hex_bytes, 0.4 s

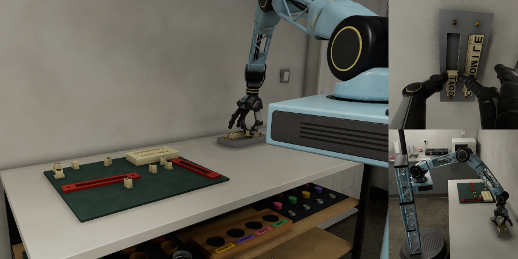R 277 326 1513, -3 100 4, -62 -5 78, 17, tips 0 -23 176, 30 100 173, 0 18 178, -30 101 173. Base. Camera 395, 0 21 98, 100 -2 0

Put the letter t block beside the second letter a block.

7E67F18677FE81D802FAE800800800800800800800800800800800800800800800
